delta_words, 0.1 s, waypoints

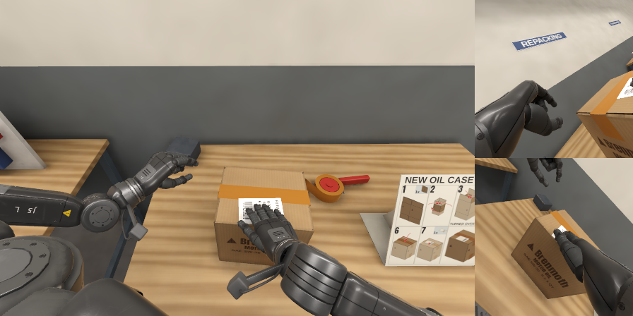R 61 509 223, -2 99 10, -24 -10 97, 28, tips 55 104 74, 26 143 97, 2 152 103, -17 145 98, -39 121 88. L -124 427 400, 55 61 58, -41 80 -45, 12, tips 15 -29 125, 15 -69 127, 7 -43 74, -10 -40 66, -21 -39 59. Base. Head 29 43. Camera 1484, 0 69 73, 100 0 0

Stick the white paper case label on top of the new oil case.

R left 22 down 6 near 2 tipnear 2 ccw 1 tipright 1 close 15t500500500i500500501m509487512r500500500l500502498 L left 31 up 8 away 27 tipnear 1 ccw 5 tipleft 1 open 1t501500500i500501500m500501500r500501500l500500500 B500501500 E499500
